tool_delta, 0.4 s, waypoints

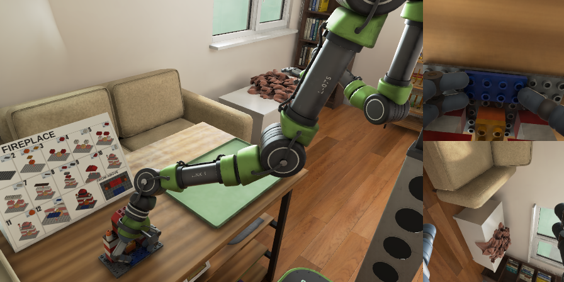R 384 482 1389, -45 50 74, -33 -86 38, 126, tips 0 -75 146, 12 74 147, -12 74 147. L -177 736 619, 2 100 3, -68 3 -73, 47, tips 0 33 129, 12 -32 130, -12 -32 130. Base. Camera 751, 2 50 87, 100 -4 0

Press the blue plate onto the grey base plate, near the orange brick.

R502501501501500500500t500500500i500500500m500500500 L502499517501500500486t500489496i500509497m500509498 B501499500
